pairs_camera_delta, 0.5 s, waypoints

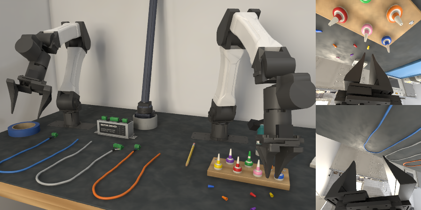R -422 25 882, -12 92 -36, 94 23 27, 75. L 266 160 643, -2 100 -9, 100 1 -8, 18. Camera 1169, 0 -97 -25

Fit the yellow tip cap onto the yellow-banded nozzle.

R: position x=+0 y=+0 z=+0 | L: position x=+0 y=+39 z=+0 rotation rx=+0.3 ry=+1.7 rz=+0.3
